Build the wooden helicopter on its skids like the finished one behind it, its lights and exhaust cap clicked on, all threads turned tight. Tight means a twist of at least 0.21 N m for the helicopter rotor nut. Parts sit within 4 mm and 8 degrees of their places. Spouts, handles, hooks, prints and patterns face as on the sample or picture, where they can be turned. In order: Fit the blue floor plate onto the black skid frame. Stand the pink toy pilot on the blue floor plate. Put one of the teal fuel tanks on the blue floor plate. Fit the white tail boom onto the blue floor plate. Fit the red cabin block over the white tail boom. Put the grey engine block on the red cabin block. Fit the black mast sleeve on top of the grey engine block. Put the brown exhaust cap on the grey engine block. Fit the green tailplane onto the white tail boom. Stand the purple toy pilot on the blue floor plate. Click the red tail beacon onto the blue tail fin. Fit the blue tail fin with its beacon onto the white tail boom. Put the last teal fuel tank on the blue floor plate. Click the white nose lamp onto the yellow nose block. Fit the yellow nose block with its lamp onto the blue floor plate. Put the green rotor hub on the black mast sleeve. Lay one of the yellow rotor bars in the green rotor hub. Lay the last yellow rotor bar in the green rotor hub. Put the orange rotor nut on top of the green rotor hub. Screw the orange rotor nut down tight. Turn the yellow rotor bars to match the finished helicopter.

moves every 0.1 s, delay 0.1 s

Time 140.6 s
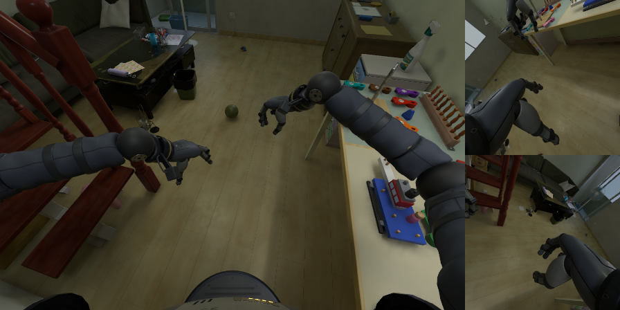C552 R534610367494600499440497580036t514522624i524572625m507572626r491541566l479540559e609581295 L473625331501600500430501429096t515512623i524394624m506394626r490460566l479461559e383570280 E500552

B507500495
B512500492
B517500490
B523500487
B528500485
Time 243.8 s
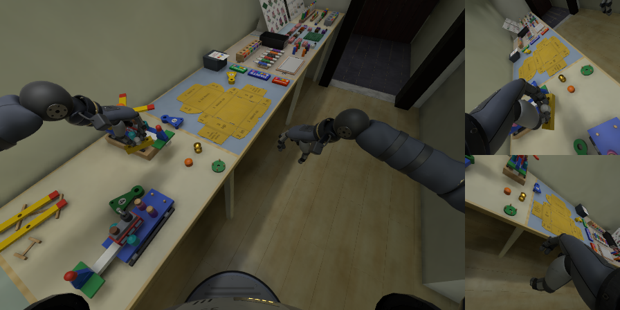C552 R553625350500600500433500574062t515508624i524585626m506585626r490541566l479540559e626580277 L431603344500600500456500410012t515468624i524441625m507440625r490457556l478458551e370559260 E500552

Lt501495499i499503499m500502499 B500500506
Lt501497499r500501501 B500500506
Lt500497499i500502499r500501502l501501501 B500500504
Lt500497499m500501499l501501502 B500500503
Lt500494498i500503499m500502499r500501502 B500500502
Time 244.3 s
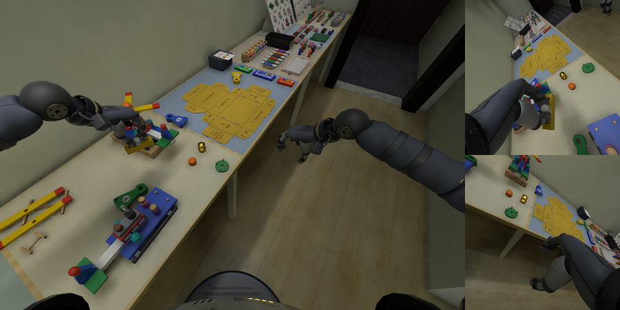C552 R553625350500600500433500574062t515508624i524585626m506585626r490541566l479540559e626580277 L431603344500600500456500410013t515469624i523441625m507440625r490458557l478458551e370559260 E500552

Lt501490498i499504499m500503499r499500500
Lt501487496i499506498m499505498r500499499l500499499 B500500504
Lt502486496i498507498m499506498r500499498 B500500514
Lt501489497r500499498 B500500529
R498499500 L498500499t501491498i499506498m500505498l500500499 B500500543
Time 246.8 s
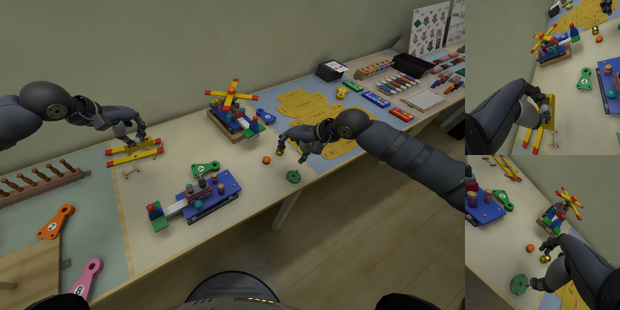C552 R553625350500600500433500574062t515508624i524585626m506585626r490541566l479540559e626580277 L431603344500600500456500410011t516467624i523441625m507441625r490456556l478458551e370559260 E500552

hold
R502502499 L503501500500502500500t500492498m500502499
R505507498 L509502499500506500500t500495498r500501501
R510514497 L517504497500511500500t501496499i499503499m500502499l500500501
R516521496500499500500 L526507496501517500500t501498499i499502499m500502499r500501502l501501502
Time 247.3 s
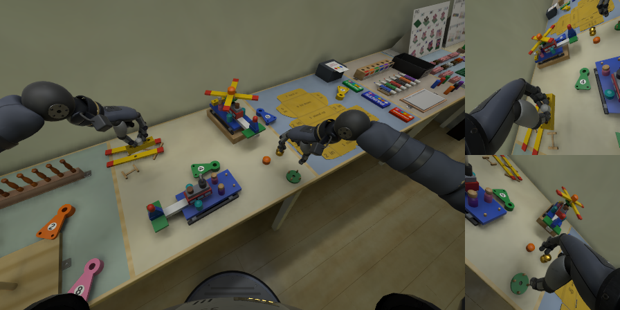C552 R554627350500600500433500574062t515508624i524585626m506585626r490541566l479540559e627581275 L434604344500600500450500413012t515468624i524441625m507440625r490457556l478458551e371560262 E500552

R519526494 L533510496501522499500t501495499r500501503l501501503
R519528494500499500500 L538511496500526499500t501493498i499503499m500502499r500501502l501501502
R515525495 L540511495501528499500t501489497i499505499m500503499r499500500l500499500
R508519497 L541512494501528500500t501488496i499506498m500504498r499499498l500499498
R503512499 L541512494501528500500
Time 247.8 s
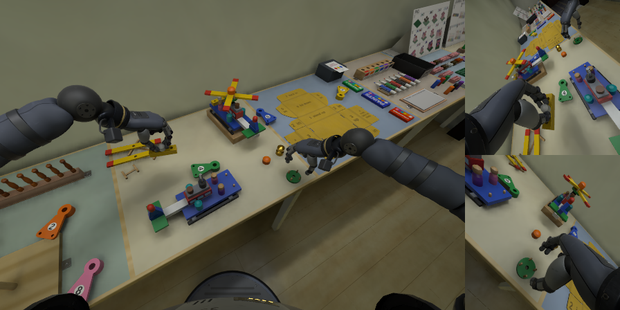C552 R563640347500600500432500573062t515508624i524585626m506585626r490541566l479540559e630582269 L453609342501600501417502444012t516467624i524440625m507440625r490458559l479459553e377566274 E500552

R501506500 L541512495501528499500t501490497r500499498
L541512495501527499500t501489497m499505498l500500499e525510530
L540511495501527499500t501487496i499507498m499506498
L540510495501528499500r500500499
L541512494501528500500
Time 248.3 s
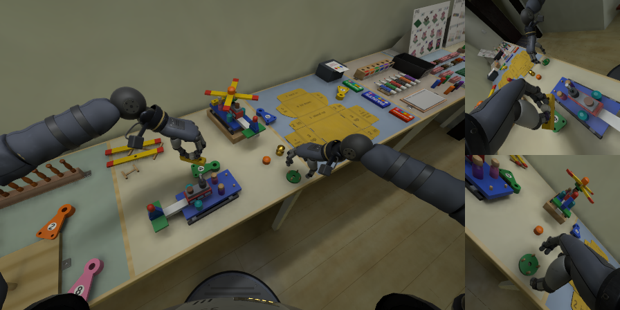C552 R563643347500600500432500573062t515508624i524585626m506585626r490541566l479540559e630582269 L475616339503600502400503493011t516467624i524440625m506441625r490457556l478459551e392573290 E500552

L540513495501527500500t501489497
L537515495500525499500t500490497m500505498
L532519496500522499500t500491498i498506498m500504499
L527526496501519499500t500492498i499505498
L521527497501514499500t501493498m500503499
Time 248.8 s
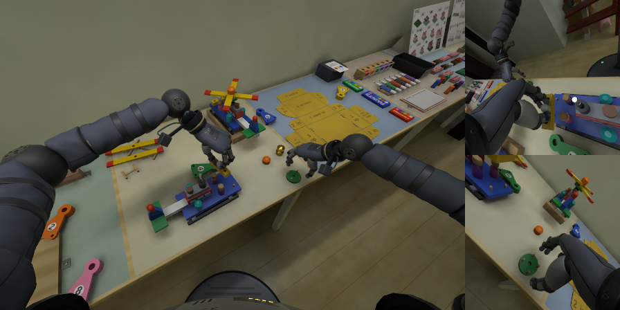C552 R563643347500600500432500573062t515508624i524585626m506585626r490541566l479540559e630582269 L495625337505600501408504539011t515467624i524441625m506441625r490457556l478459551e412580302 E500552

L512522499500508500500t501494498i499503499e517507505
L505514500500504500500t501495499m500502499
L501507500t501495499r500500501l501500501
L500502499t501492498
hold
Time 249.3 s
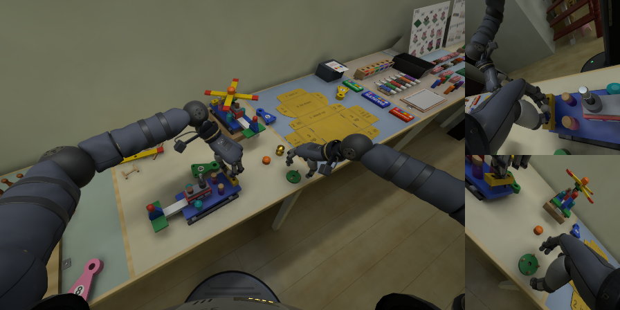C552 R563643347500600500432500573062t515508624i524585626m506585626r490541566l479540559e630582269 L500634336505600500413505550012t515468624i523441625m506441625r490457556l478459551e417583303 E500552

Lt500493498
Lt500495499
Lt500494499
hold
Lt500495499
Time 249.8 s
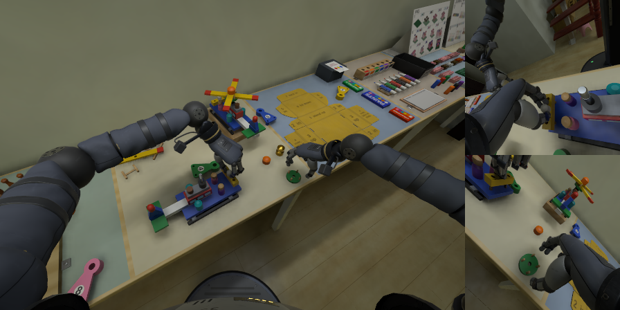C552 R563643347500600500432500573062t515508624i524585626m506585626r490541566l479540559e630582269 L500634336505600500413505549012t515468624i523440625m506440625r490457557l479459552e417583303 E500552

Lt500496499i500503499r500501501l500500501
Lt500497499m500501499r500501502
L500500500500501501500t500498499i500502499r500501503l500501502
L501502499499502503500t500498499i500501500m500501500r500501503l501501503
L502504499498502503500t501496499i500502500
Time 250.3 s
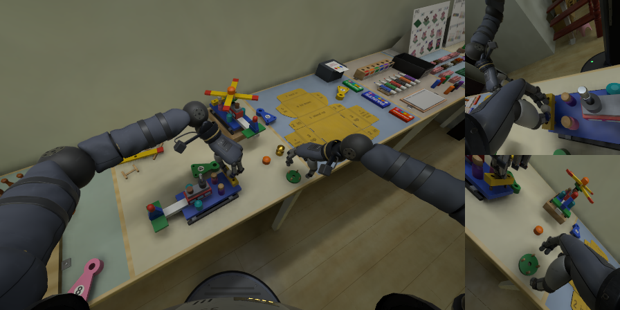C552 R563643347500600500432500573062t515508624i524585626m506585626r490541566l479540559e630582269 L500634336504600500414504550013t515469624i524441625m506440625r490458560l478459554e418583304 E500552

R500500500 L501505500t501491497i499503499m500503499l501500501
L500506500t501488497i499505498m500505498r500499498l500500498
L499507499t501490497m500504498
L500507499t501490497m500505498r500499497
L500506500r500499497l500499498
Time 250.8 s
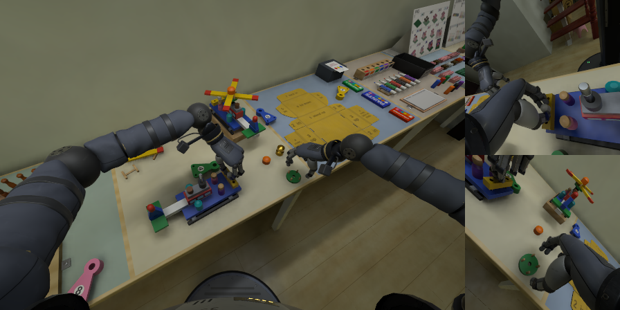C552 R563643347500600500432500573062t515508624i524585626m506585626r490541566l479540559e630583269 L500637336502600498414503551011t515467624i524440625m506440625r490458559l478460554e419584304 E500552

L500505500i499506498
Lr500499498l500499498
hold
hold
Lt500494499i499503499m500503499
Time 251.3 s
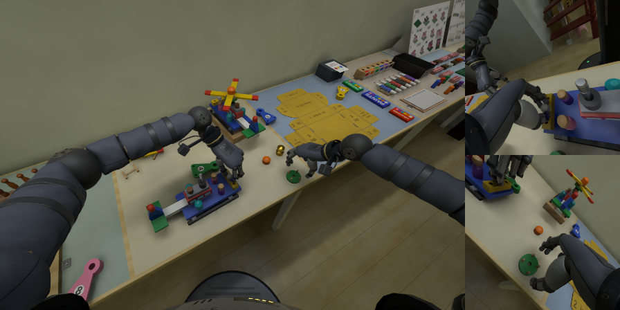C552 R563643347500600500432500573062t515508624i524585626m506585626r490541566l479540559e630583269 L500639336502600498414503551011t515467624i524440625m506440625r490457556l478459551e419585304 E500552

Lt500499500i500501500m500501500
Lt500501500i500499500m500499500l500500501
Lt500502500i500497500m500497500
Lt500503500i500496500m500496500
Lt500506500i500493500m500492500r500501502l500500501
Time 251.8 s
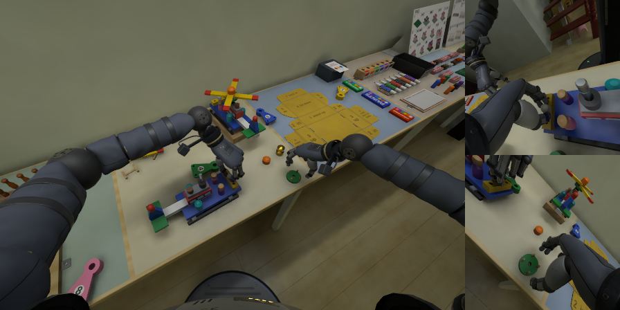C552 R563643347500600500432500573062t515508624i524585626m506585626r490541566l479540559e630583269 L500639336502600498414503551017t515470624i524438625m506438625r490457556l478459552e419585304 E500552

Lt500505500m500494500r500500504l501502503
Lr500501504l500501503
Ll501502505
Lr500503504
L500497500r500502504l501501504
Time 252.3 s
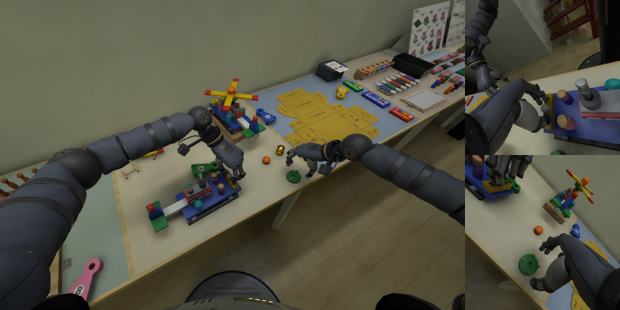C552 R563643347500600500432500573062t515508624i524585626m506585626r490541566l479540559e630583269 L500639336502600498414503551027t515474624i524432625m506432625r490459561l478461557e419585304 E500552

L500490500r500501504
L497482501500498500500t500507500i500493500m500493500
L489476502500494500500r500500502
L478476504500488500500
L465480507500481500500e461486485
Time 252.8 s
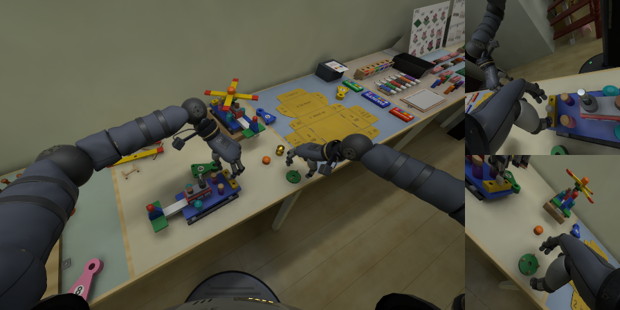C552 R563643347500600500432500573062t515508624i524585626m506585626r490541566l479540559e629583269 L497630337502600499411503546039t515480624i524426625m506426625r490460566l479461559e416582303 E500552

L456486508500476501500
L453493508500474501500
L453498508500473500500
L453499509500473500500
L452500510500473501500
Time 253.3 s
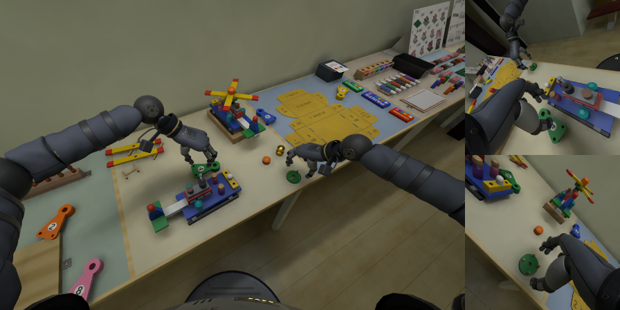C552 R563643347500600500432500573062t515508624i524585626m506585626r490541566l479540559e630583269 L471625341502600500400502495041t515481624i524425625m506425625r490460566l479461559e390576287 E500552

L452500510500473501500
L452499509500474501500e474488471
L453500509500474501500e477485473
L455500509500474500500
L458500508500476500500
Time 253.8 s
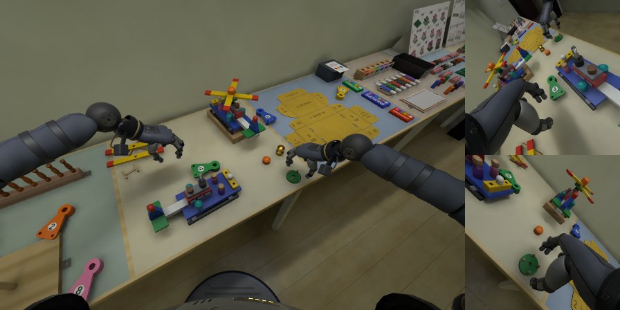C552 R563643347500600500432500573062t515508624i524585626m506585626r490541566l479540559e630583269 L445625346501600500415501448041t515481624i524425625m506425625r490460566l479461559e377570272 E500552

L465500506500481501500
L476500505500486501500
L486499504500492500500
L493499502500496500500
hold
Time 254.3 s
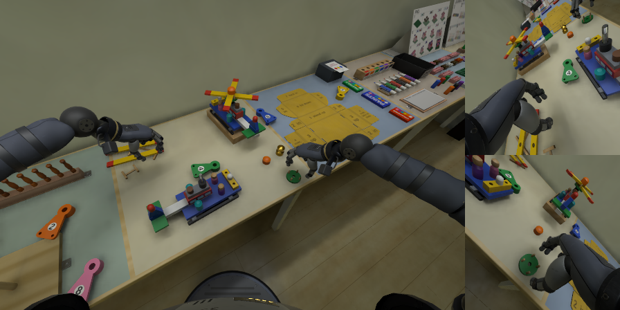C552 R563643347500600500432500573062t515508624i524585626m506585626r490541566l479540559e630583269 L433625349501600500429501429041t515481624i524425625m506425625r490460566l479461559e373567265 E500552

hold
R497508498
R495515497
R497516498
R499513499
